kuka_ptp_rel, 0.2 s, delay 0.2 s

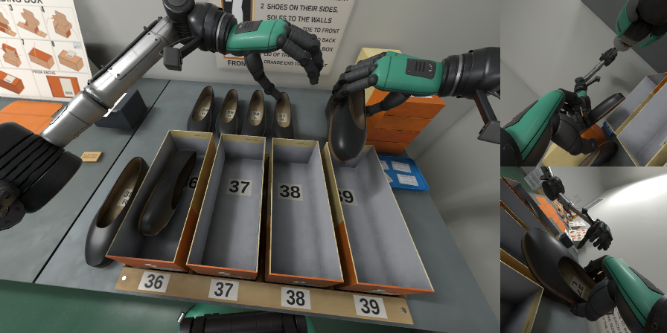R joints 86 93 -72 118 141 -39 -77, 498 -242 174, 46 31 -83, 22 87 45, 49, tips 15 11 125, 21 76 126, 4 74 125, -12 72 121, -27 71 109. L joints 82 17 -55 75 131 -71 -72, 497 -116 221, -15 -65 -74, 38 65 -65, 63, tips 15 -7 124, 21 -86 125, 4 -86 125, -12 -87 122, -28 -88 109. Torso joints 173. Base. Head -5 41. Camera 175 -7 407, 60 -6 -80, -8 -100 2

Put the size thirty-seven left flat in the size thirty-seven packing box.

R: PTP_REL {A1 -0.59, A2 -3.91, A3 0.54, A4 -2.88, A5 0.54, A6 1.57, A7 -0.22}
R: GRIP(34.0)
L: PTP_REL {A1 0.00, A2 0.02, A3 -0.01, A4 0.10, A5 -0.03, A6 0.06, A7 0.06}
